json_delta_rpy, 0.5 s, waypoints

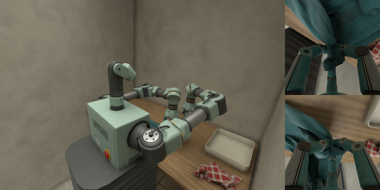R 572 -69 1010, 0 0 -100, -30 -95 0, 2, tips 0 -10 143, 7 3 143, -8 4 143. L 390 -51 1009, 0 0 -100, 95 -31 0, 2, tips 0 12 144, 6 -6 142, -4 -5 141. Base. Camera -254 -488 1531, 62 70 -36, 75 -66 2

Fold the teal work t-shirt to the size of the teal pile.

{"right": {"position": {"x": -0.2, "y": 0.0, "z": -0.1}, "grip": 0.12, "thumb": {"thumb_x": 0.0, "thumb_y": 19.6, "thumb_z": -12.3}, "index": {"index_x": -24.9, "index_y": -13.0, "index_z": -20.1}, "middle": {"middle_x": 25.0, "middle_y": -13.0, "middle_z": -19.4}}, "left": {"position": {"x": 0.4, "y": -1.7, "z": 0.0}, "grip": 0.08, "thumb": {"thumb_x": 0.0, "thumb_y": -20.7, "thumb_z": -13.0}, "index": {"index_x": -20.7, "index_y": 15.2, "index_z": -17.8}, "middle": {"middle_x": 18.9, "middle_y": 13.4, "middle_z": -17.0}}}
